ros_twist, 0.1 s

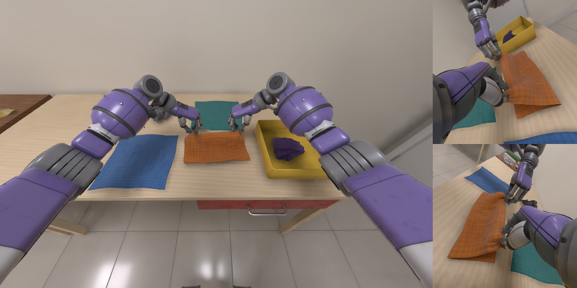R 615 -88 885, 1 4 -100, 17 98 4, 0, tips 15 44 122, 21 56 125, 4 55 123, -13 53 122. L 605 99 883, 1 -4 -100, -21 98 -4, 0, tips 16 -43 122, 21 -57 125, 4 -55 124, -12 -53 122. Base. Head 0 48. Camera 172 0 1291, 67 0 -74, 0 -100 0

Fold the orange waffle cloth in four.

right_twist: {linear: {x: -0.006, y: 0.000, z: 0.006}, angular: {x: 0.00, y: 0.00, z: 0.00}}
right_gripper: {position: 0.000}
right_thumb: {thumb_x: 0.000, thumb_y: 0.000, thumb_z: 0.000}
right_index: {index_x: 0.000, index_y: 0.000, index_z: 0.000}
right_middle: {middle_x: 0.000, middle_y: -0.011, middle_z: 0.001}
right_ring: {ring_x: 0.000, ring_y: 0.000, ring_z: 0.000}
left_twist: {linear: {x: -0.005, y: 0.000, z: 0.006}, angular: {x: 0.00, y: 0.00, z: 0.00}}
left_gripper: {position: 0.000}
left_thumb: {thumb_x: 0.000, thumb_y: 0.000, thumb_z: 0.000}
left_index: {index_x: 0.000, index_y: 0.000, index_z: 0.000}
left_middle: {middle_x: 0.000, middle_y: 0.000, middle_z: 0.000}
left_ring: {ring_x: 0.000, ring_y: 0.000, ring_z: 0.000}
cmd_vel: {linear: {x: 0.000, y: 0.000}, angular: {z: 0.00}}
head: {pan: 0.00, tilt: 0.00}
